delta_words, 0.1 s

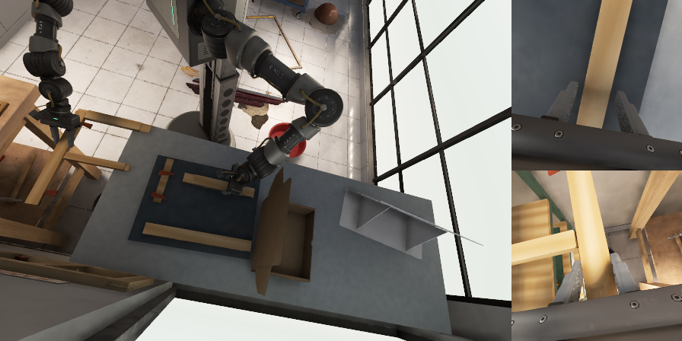R -559 935 456, -9 80 -59, -99 0 14, 40. L 78 911 322, -31 95 5, 16 0 99, 54. Base. Camera 1803, 20 90 39, 98 -21 0

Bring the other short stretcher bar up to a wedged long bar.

R up 1 away 1 tipaway 0 close 40 L left 3 down 15 tipaway 0 B500500500
